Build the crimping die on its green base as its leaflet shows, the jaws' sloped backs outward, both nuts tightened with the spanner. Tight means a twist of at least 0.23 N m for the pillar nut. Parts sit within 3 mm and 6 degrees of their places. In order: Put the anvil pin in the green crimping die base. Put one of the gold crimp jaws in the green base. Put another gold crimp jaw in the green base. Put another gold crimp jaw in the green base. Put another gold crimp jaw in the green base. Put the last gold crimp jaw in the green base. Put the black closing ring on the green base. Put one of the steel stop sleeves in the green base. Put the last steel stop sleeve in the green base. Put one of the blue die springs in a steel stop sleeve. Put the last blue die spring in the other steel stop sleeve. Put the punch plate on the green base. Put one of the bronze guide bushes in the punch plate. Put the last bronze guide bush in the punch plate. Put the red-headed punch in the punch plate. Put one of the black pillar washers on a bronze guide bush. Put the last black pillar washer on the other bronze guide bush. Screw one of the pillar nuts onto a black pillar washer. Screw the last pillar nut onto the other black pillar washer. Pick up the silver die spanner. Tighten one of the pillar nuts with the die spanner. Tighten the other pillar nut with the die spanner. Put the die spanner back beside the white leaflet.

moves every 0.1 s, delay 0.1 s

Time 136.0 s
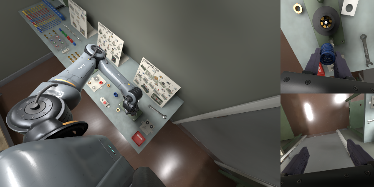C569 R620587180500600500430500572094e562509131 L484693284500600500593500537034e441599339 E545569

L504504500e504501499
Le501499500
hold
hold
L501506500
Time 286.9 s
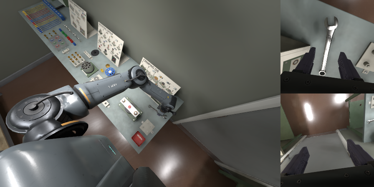C569 R620587180500600500430500572094e562509131 L544720288500600500440501420064e491603311 E545569

L500460500500500501515
L500470500
L500481500
L500492500
L500498500
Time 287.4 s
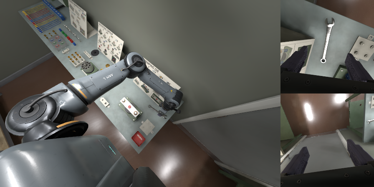C569 R620587180500600500430500572094e562509131 L544701288500600500440500420094e489592318 E545569

hold
hold
L500500500
hold
hold
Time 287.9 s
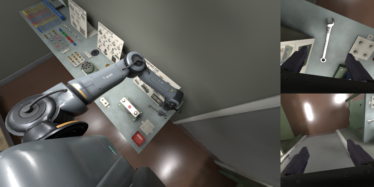C569 R620587180500600500430500572094e562509131 L544700288500600500440500420094e489592318 E545569

hold
hold
hold
hold
hold
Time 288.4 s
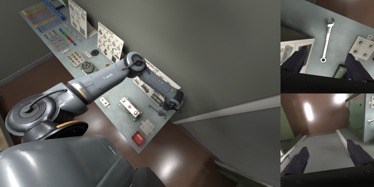C569 R620587180500600500430500572094e562509131 L544700288500600500440500420094e490592318 E545569

done
